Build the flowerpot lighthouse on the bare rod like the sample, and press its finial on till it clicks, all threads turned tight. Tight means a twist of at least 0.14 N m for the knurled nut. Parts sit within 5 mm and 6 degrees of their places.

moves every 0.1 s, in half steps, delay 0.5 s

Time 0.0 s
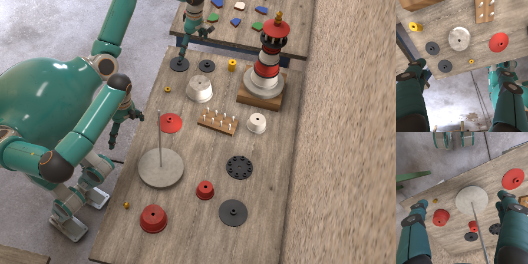C554 R454817481500600500554500584126t500425646i512574647m488574647e417773417 L510806573500600499445500416126t500575645i512426647m488426647e451770614

hold
R500496500 L500496500
R500488500e510508500 L500488500e503496505
R498476502e516508499 L498476502e507488507
R500466502e514496501 L500466502e507476507
R500458500e509484504 L500458500e507470505
R500448500498500498500e507478505 L500448500e508468503
R500446500e505474507 L500446500500500498500e508468503
R500454500e503472507 L500454500e505468505
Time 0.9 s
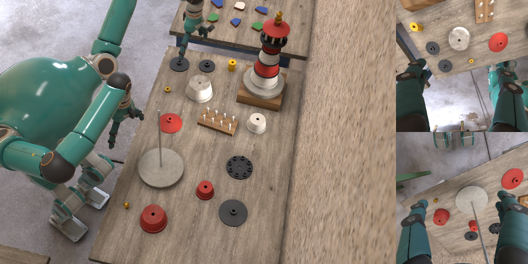C554 R454814481500600500554500584126t500425646i512574647m488574647e419773417 L510803573500600499445500416126t500575645i512426647m488426647e451769614

R500458500e501470504 L498458500e505468505
R498458502e499466506 L500458500e505466505
R500456502e497464506 L500456500498500500500e505466505
R500456500e497464506 L500454502e505466505
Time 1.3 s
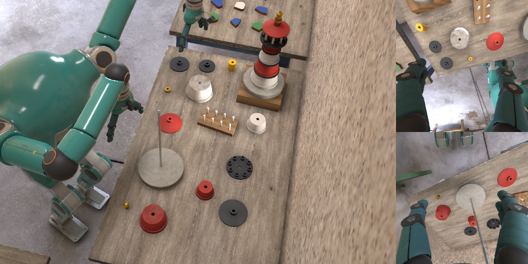C554 R454803481501600500554500584126t500425646i512574647m488574647e420769418 L510793573501600499445500416126t500575645i512426647m488426647e453762615

R500458500e497466506 L500458502e505466505
R498460500e495464505 L498458500e507466505
R498458500e493460507 L498458500e507466505
R500456500e493460507 L500458500e509468506
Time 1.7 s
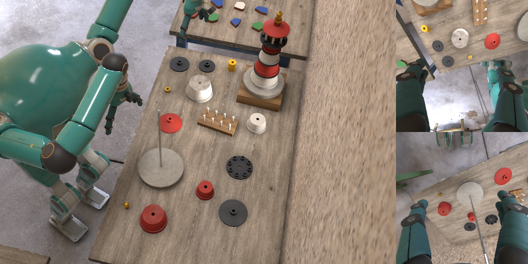C554 R453793481501600500554500584126t500425646i512574647m488574647e420761419 L509783573501600499445500416126t500575645i512426647m488426647e454754616

R500456502498500498500e492462509 L500456500e511468504
R500456502e490460508 L500456500500500498500e509468504
R498462500500500500500e488464508 L500462500e503466505
R498464500e486466508 L498464500e493454503
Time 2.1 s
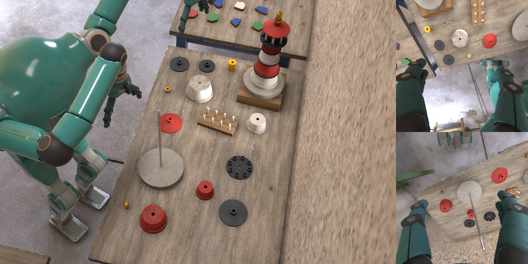C554 R453784481501600500554500584126t500425646i512574647m488574647e419753420 L509773573501600498445499416126t500575645i512426647m488426647e456747617

R500464500e486466512 L500464498e478432496
R502468498e483470513 L503468496500502502500e470418488
R503480496502500502500e482478511 L503480494e470416484
R505494497e490496508 L505494495502500502500e481442484
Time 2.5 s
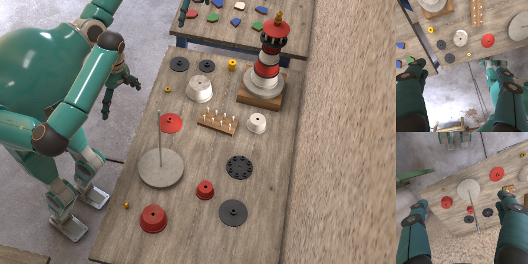C554 R453774481501600499554500584126t500425646i512574647m488574647e417745422 L509764574502600498445500416126t500575645i512426647m488426647e457739618

R505506497502500502500e499510504 L507506497
Re506514499 L506510499
hold
hold
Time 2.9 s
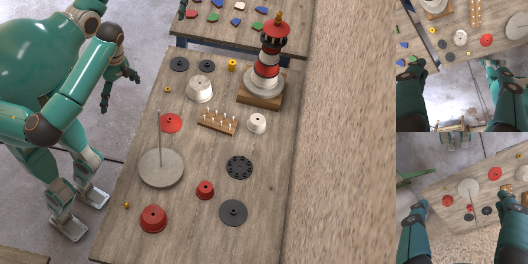C554 R453767481501600500554500584126t500425646i512574647m488574647e413738425 L509757573501600499445499416126t500575645i512426647m488426647e452723616

L496494501500500500500
hold
hold
hold
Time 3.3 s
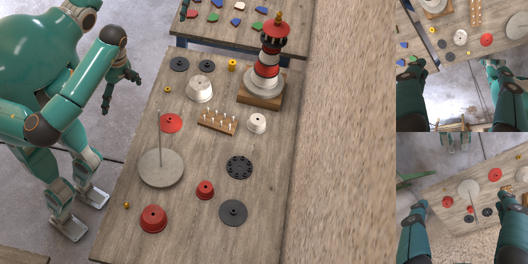C554 R454769480499600501554500584126t500425646i512574647m488574647e413740425 L510758573500600500445500416126t500575645i512426647m488426647e451720614

hold
hold
hold
B500499503
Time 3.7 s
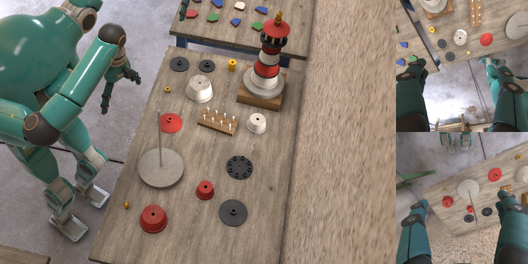C554 R454768481499600501554500584126t500425646i512574647m488574647e413740425 L510758573500600500445500416126t500575645i512426647m488426647e451720614

B502497513
B504494529
B506491546
B507488558
B508487565
B508487566
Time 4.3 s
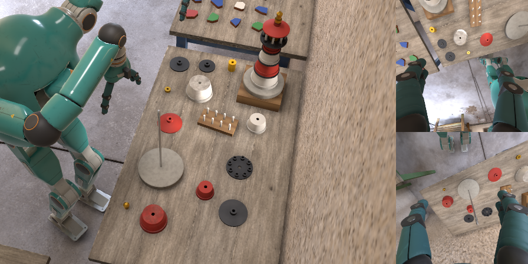C554 R454768481499600500554500584126t500425646i512574647m488574647e415740425 L509758574500600500446500416126t500575645i512426647m488426647e450720615

B508487563
B507489554
B505492541
B503495524
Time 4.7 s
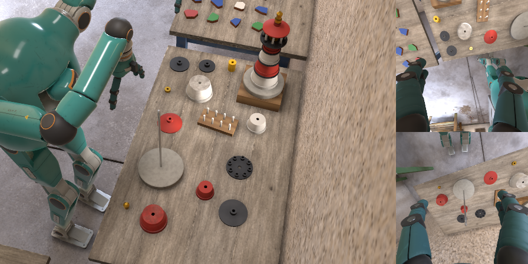C554 R459768489499600500541500591126t500425646i512574647m488574647e430740428 L500758588500600499459500409126t500575645i512426647m488426647e433720621

hold
hold
hold
hold
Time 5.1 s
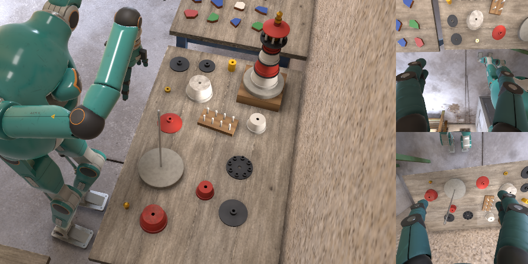C554 R463768498499600500524500597126t500425646i512574647m488574647e444740434 L486758604500600499476500403126t500575645i512426647m488426647e416720624

hold
R515514484502506502500t500506500i500494500m500494500e495494483 L508522491499504496500t500493500i500507500m500507500
R530528471503514505500t500512500i500488500m500488500e488486465 L518548481498510489500t500492501i500503501m500503501
R538534458505524507500e484484456 L527572474495518483500t500491503i500507502m500507502
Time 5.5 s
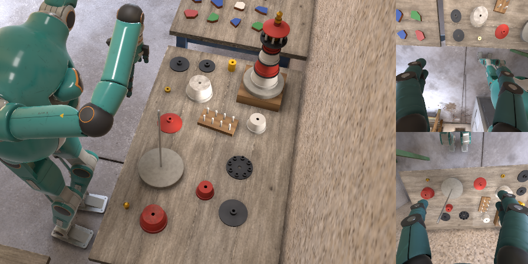C554 R464768500499600500521500598126t500425646i512574647m488574647e445740434 L484758606500600500478500402126t500575645i512426647m488426647e414720624

R540530450507530507500t500510499i500490499m500490499e482488454 L532582469492522478500t500497500i500504500m500504500
R540530446508534510500t500507500i500489500m500489500e486504453 L535588466490526476500t500499499i500503499m500503499
R539530444508536510500t500506500i500489500m500489500e490520455 L537588462490528476500i500501499m500501499e530626548
R539530444509534508500t500505500i500488500m500488500e491526458 L540590460488526475500t500499499i500502499m500502499e528626536
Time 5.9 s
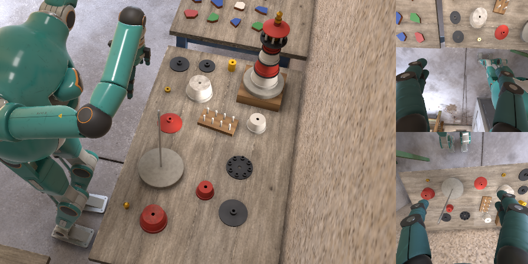C554 R468772496497600502528499596114t500433646i512565647m488565647e444739430 L486765603505600498473500404121t500569646i512430647m488430647e415723627

R541526444509534506500t500506500i500489500m500489500 L540588460486526475500t500499500i500501500m500501500
R539530444511534506500t500507500i500488500m500488500 L537592466486526479500t500490502i500508501m500508501
R539528444511536506500t500508500i500488500m500488500 L537590466484526479500t500499500i500501500m500501500
R540528446511534506500t500509500i500488500m500488500 L537590464484526479500t500494501i500505501m500505501
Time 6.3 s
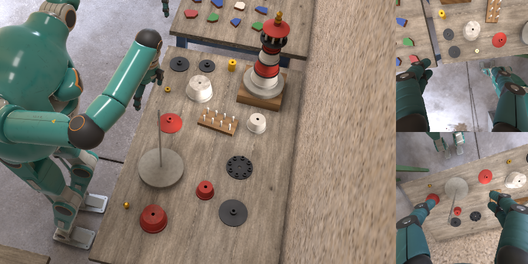C554 R475778486492599508549497587095t500442646i512554647m488554647e441740420 L493782596519598490457500410115t500566646i512434647m488434647e419744637

R540530448511534504500t500509500i500488500m500488500 L539592464482526478500t500503498i500498499m500498499
R540532448512534502500t500509500i500489500m500489500 L539592466481526480500t500496500i500504500m500504500
R542534449512534502500t500509500i500495500m500495500 L536594468481526482500t500503499i500498499m500498499
R541534453512534502500t500511500i500496500m500496500 L534592468479526482500
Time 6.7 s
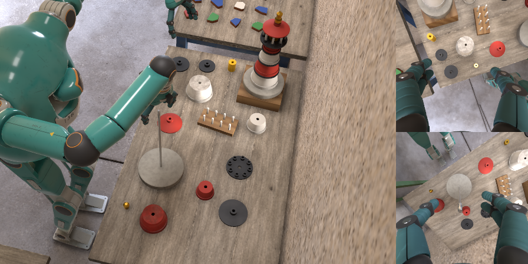C554 R484784474490598519570494571074t500449646i512541647m488541647e439745412 L502801588532591475440499420105t500561647i512439647m488439647e422766641

R543536455512536502500t500512500 L534594472479526482500t500504499
R542538457512536500500t500502499i500496499m500496499 L531592475479526484500
R542540457513534498500t500508498i500492498m500492498 L526590478480524486500
R544542459513534498500t500502500i500499500m500499500 L517576485486518489500
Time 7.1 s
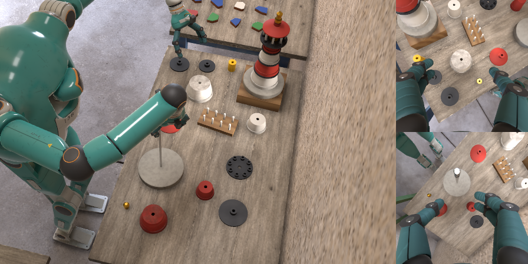C554 R495792462494595531588490547050t500461646i512529647m488529647e437752405 L511824578538580453423499436104t500561646i512440647m488440647e422786639

R544542461513534498500t500511498i500495499m500495499 L510558492491512494500
R543544465511534496500t500501501i500503501m500503501 L505530497
R545546467511536496500 L500510500
R544546469511536494500i500504501m500504501 L500500502500500498500
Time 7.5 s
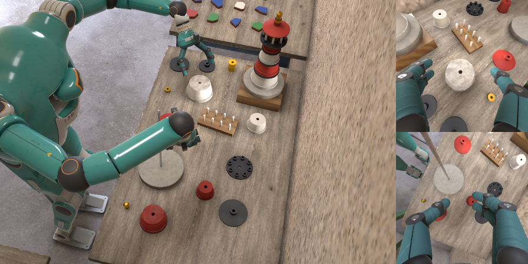C554 R503799454502592539596488524040t500468645i512525646m488525646e435758401 L517841573536568436414499450109t500564645i512438647m488438647e424806631

R544548471511534494500t500499500
R543550473512534492500
R545552478512534492500
R545552478510536492500
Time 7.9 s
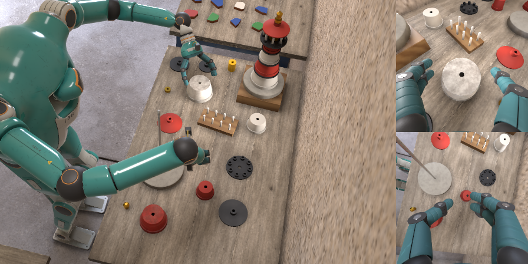C554 R515810446516587546599485493035t500473645i512525646m488525646e433765398 L518849572535564432411500454110t500564645i512438647m488438647e425811627

R544552482510536492500e498526500
R542554483508534489500
R541554485508534489500
R541554487508534489500
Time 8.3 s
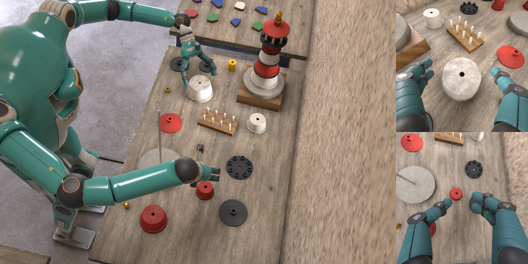C554 R523820441530583547594483470036t500472645i512526647m488526647e432773397 L518849572535564432411500455110t500564645i512438647m488438647e425811627

R541558489506536489500
R540560491506536489500
R540560493506534489500
R538564493504536489500
